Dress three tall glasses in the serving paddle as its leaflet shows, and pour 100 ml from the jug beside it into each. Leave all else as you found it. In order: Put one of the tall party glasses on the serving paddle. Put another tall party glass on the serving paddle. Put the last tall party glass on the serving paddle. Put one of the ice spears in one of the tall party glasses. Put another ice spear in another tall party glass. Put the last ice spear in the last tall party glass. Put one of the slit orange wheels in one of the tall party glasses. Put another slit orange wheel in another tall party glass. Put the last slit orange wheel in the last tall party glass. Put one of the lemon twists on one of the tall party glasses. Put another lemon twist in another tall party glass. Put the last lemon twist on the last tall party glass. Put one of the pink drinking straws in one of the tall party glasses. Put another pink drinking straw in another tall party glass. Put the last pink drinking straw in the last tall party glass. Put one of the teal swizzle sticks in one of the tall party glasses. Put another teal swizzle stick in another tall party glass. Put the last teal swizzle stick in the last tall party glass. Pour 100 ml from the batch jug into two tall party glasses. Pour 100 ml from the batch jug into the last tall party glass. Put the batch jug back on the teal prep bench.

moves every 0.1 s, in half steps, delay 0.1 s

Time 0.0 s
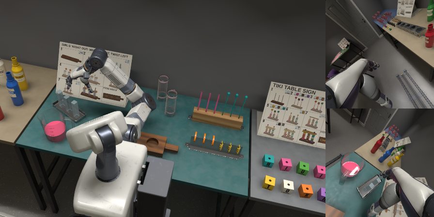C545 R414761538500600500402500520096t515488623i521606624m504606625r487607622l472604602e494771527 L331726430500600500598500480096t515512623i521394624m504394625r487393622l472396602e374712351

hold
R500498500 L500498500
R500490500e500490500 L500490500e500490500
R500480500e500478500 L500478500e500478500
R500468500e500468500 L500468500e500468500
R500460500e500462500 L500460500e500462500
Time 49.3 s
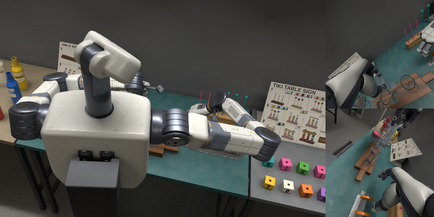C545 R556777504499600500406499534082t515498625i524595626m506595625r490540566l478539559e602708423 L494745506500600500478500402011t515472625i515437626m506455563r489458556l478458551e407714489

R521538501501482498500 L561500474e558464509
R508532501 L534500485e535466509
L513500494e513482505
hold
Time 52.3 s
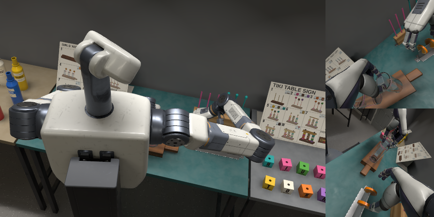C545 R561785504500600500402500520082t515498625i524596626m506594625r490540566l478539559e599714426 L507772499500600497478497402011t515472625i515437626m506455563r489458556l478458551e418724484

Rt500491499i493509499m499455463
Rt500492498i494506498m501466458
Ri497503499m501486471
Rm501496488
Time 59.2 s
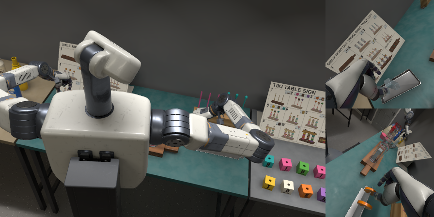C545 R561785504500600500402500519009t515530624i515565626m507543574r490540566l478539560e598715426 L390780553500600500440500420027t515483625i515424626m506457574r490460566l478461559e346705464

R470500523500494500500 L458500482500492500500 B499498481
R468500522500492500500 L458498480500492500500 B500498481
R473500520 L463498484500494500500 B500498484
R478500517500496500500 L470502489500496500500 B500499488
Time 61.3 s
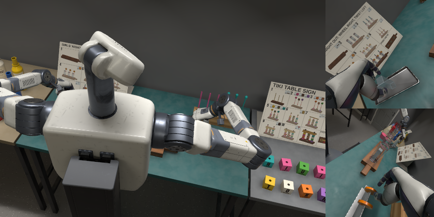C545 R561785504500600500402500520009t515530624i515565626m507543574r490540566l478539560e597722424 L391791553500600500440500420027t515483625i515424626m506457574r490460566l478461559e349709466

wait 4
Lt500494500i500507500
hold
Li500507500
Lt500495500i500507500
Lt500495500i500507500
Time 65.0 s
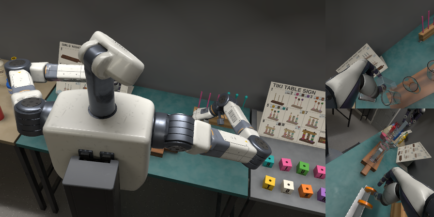C545 R561785504500600500402500520009t515530624i515565626m507543574r490540566l478539560e597722424 L462745514500600500478500402011t515473624i515438626m507455563r490458556l478458551e375701490

L554502469
L532502484
hold
hold
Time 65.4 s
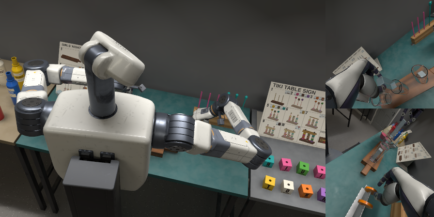C545 R561785504500600500402500520009t515530624i515565626m507543574r490540566l478539560e597722424 L477745506500600500478500402011t515473624i515438626m507455563r490458556l478458551e388704494

hold
hold
hold
hold
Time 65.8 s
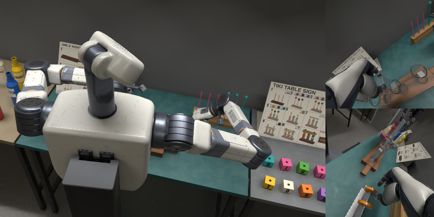C545 R561785504500600500402500520009t515530624i515565626m507543574r490540566l478539560e597722424 L477745506500600500478500402011t515473624i515438626m507455563r490458556l478458551e389704494

hold
L501516498
L499534497
L500552496e497522492
L500558496e497524490
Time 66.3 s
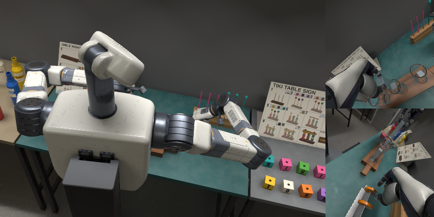C545 R561785504500600500402500520009t515530624i515565626m507543574r490540566l478539560e597722424 L477747506500600500478500402011t515473624i515438626m507455563r490458556l478458551e389706493

L500562496t502490498r500499500e498528489
L498564495e499532487
L498564495e498528489
L498560493
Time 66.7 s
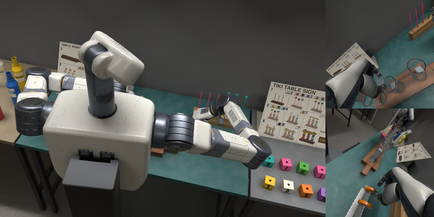C545 R561785504500600500402500520009t515530624i515565626m507543574r490540566l478539560e597722424 L477761505500600500478500402011t516473624i515438626m507455563r490457556l478458551e388712491

L500550496
L500536496
L499520497
hold
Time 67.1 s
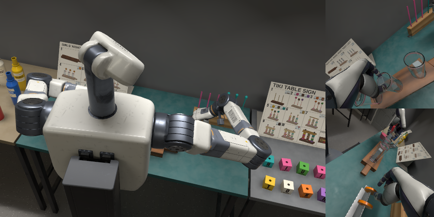C545 R561785504500600500402500520009t515530624i515565626m507543574r490540566l478539560e597722424 L477771504500600500478500402011t516473624i515438626m507455563r490457556l478458551e388716489

hold
Lt500492498i501508498
Lt500497500i500503500
L502498501t500501500i500499500
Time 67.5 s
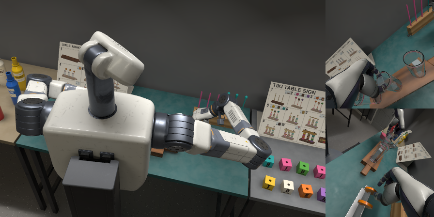C545 R561785504500600500402500520009t515530624i515565626m507543574r490540566l478539560e597722424 L476772503500600500478500402012t516473624i515437626m507455563r490457556l478458551e388717489

Lt500503500i500497500
Lt500505499i500495499
Lt500511499i500486499m500501505r500502503l500502504
Lt500507500i500489500m500501504r500503504l500501503
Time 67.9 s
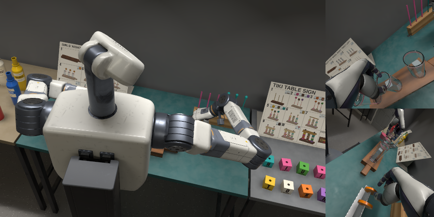C545 R561785504500600500402500520009t515530624i515565626m507543574r490540566l478539560e597722424 L477772504500600500478500402018t516477624i515433626m507455563r490457556l478458551e388717489

Li500493500m500500506r500502506l501502506
Li500499500m499500506l501501503
Lt500499500m499500506l500500502
Lm500500504r500500502l500500502
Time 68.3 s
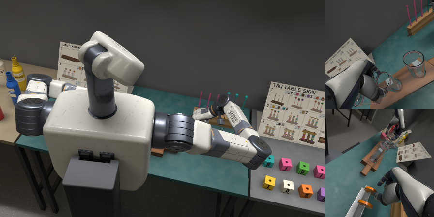C545 R561785504500600500402500520009t515530624i515565626m507543574r490540566l478539560e597722424 L477772504500600500478500402028t515483624i515424625m506456571r490460562l478461556e388717489

Lm500500502r500500502
L497496501r500500502
L490480505m500500501r500500502l501500502
L478466513500502500500
L449470532500508500500
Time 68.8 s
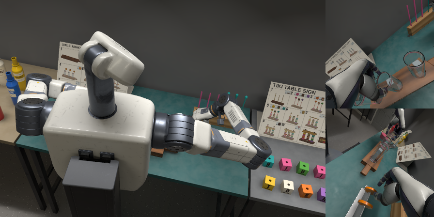C545 R561785504500600500402500520009t515530624i515565626m507543574r490540566l478539560e597722424 L476771504500600500478500402027t515482624i515424625m506456574r490460565l478461558e387716489

L420486549500510500500e412456479
L401498559500512500500
L398502560500512500500
L397502562500512500500
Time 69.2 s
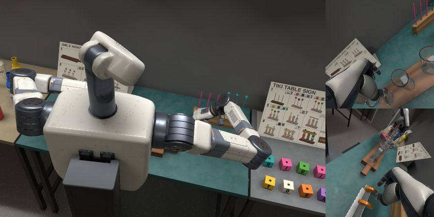C545 R561785504500600500402500520009t515530624i515565626m507543574r490540566l478539560e597722424 L462767512500600500472500404027t515482624i515424625m506456574r490460566l479461560e372709485

L400500561500512500500
L400500561500512500500e429462452
L400500561500512500500e440460456
L397502562500512500500e449462459
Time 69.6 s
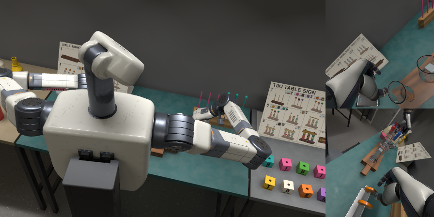C545 R561785504500600500402500520009t515530624i515565626m507543574r490540566l478539560e597722424 L445767523500600500465500406027t515482624i515424625m506456574r490460566l479461560e355702476

L400502561500514500500e458470463
L400502561500512500500e467474468
L400500561501512498500e475474476
L398500560500512500500
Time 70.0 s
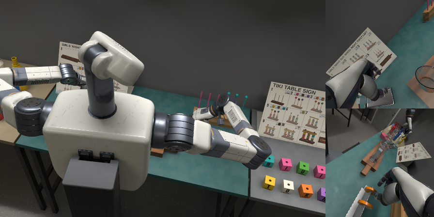C545 R561785504500600500402500520009t515530624i515565626m507543574r490540566l478539560e597722424 L422767537500600499456499410027t515482624i515424625m506456574r490460566l479461560e347695468

L397500562502512501500
L399502562502514501500
L398504560500514500500
L398502560500512500500
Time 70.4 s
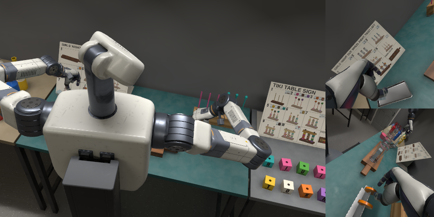C545 R561785504500600500402500520009t515530624i515565626m507543574r490540566l478539560e597722424 L401767549500600500448500414027t515482624i515424625m506456574r490460566l479461560e344692465

L403506557500512500500
L424530548500510500500
L447556533500508500500
L472562517
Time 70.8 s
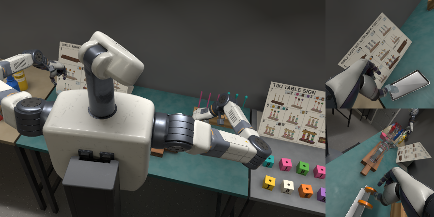C545 R561785504500600500402500520009t515530624i515565626m507543574r490540566l478539560e597722424 L382770560501600499442500419027t515482624i515424625m506456574r490460566l479461560e346696468

L489548507
L500526500
L501510498
hold
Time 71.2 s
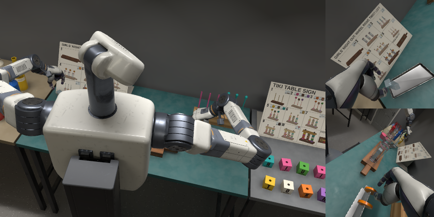C545 R561785504500600500402500520009t515530624i515565626m507543574r490540566l478539560e597722424 L379780563501600499440500420027t515482624i515424625m506456574r490460566l479461560e350702470

hold
hold
hold
hold
L500514500502504501500
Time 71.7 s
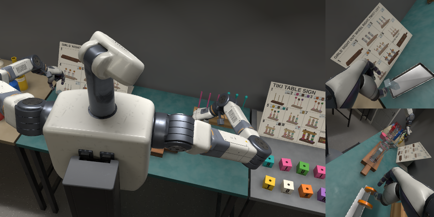C545 R561785504500600500402500520009t515530624i515565626m507543574r490540566l478539560e597722424 L379780563500600500440500420027t515482624i515424625m506456574r490460566l479461560e350702470

L502530501502508501500e514514509
L503546499500508500500
L502548501500508500500
L503544499500508500500
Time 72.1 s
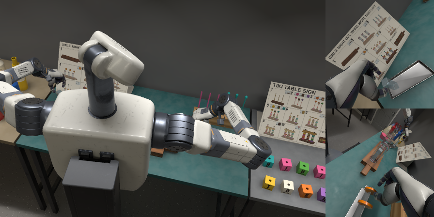C545 R561785504500600500402500520009t515530624i515565626m507543574r490540566l478539560e597721424 L379786562500600500437500423027t515482624i515424625m506456574r490460566l479461560e352705471

L503530499500506500500
L500514500500504500500
L501506498
hold
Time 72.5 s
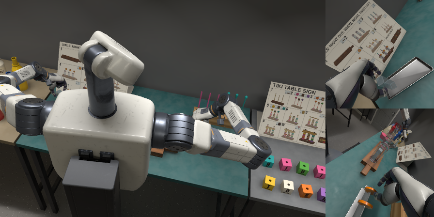C545 R561785504500600500402500520009t515530624i515565626m507543574r490540566l478539560e597721424 L379791562500600500434500425027t515482624i515424625m506456574r490460566l479461560e356709472

L500500500
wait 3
Lt500495500i500505500
hold
Li500505500
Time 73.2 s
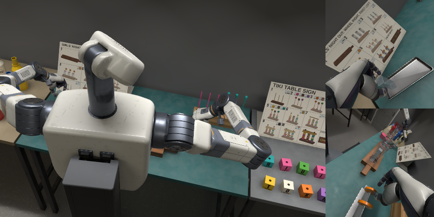C545 R561785504500600500402500520009t515530624i515565626m507543574r490540566l478539560e597721424 L379791562500600500434500425024t515480624i515426625m506456574r490460566l479461560e356710472

Lt500496500i500505500
Li500505500
Lt500496500i500505500
Lt500496500i500505500
